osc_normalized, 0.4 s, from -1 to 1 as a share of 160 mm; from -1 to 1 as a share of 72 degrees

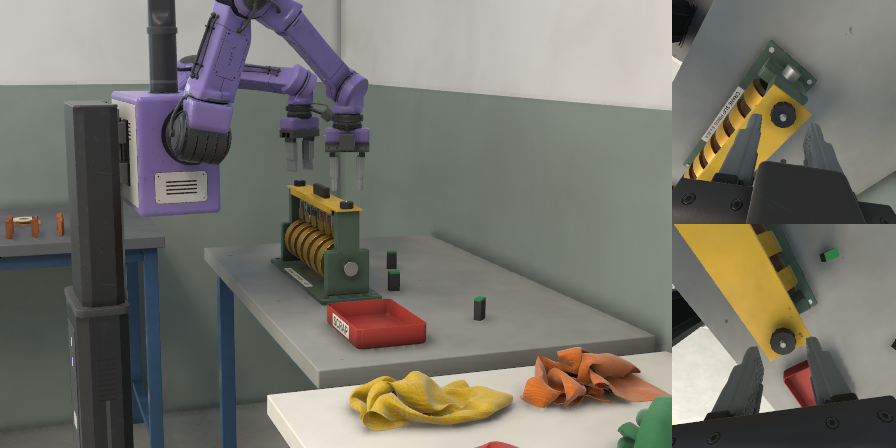R 407 -178 1076, 0 0 -100, 92 -39 0, 44. L 433 200 1076, 0 0 -100, 91 42 0, 44. Base. Camera -384 -2103 1356, 36 92 -17, 93 -37 0

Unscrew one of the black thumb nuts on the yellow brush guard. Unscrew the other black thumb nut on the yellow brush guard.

[-0.007, -0.003, -0.082, 0.000, 0.000, 0.000, 0.07, -0.007, 0.000, -0.083, 0.000, 0.000, 0.000, 0.06, 0.000, 0.000, 0.000]
